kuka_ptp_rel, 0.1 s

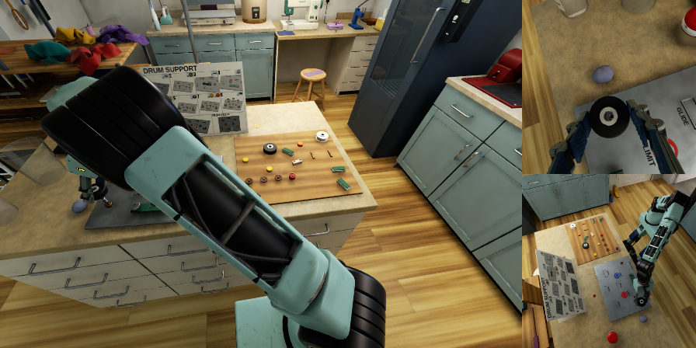R joints -58 45 -20 75 43 46 119, 460 562 109, 7 46 -88, 99 -15 0, 57. Torso joints 337. Base. Camera -2 124 611, 66 -10 -74, -15 -99 0

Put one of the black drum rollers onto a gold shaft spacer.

PTP_REL {A1 -0.03, A2 -0.04, A3 0.04, A4 0.16, A5 0.03, A6 -0.14, A7 -0.06}
GRIP(51.2)
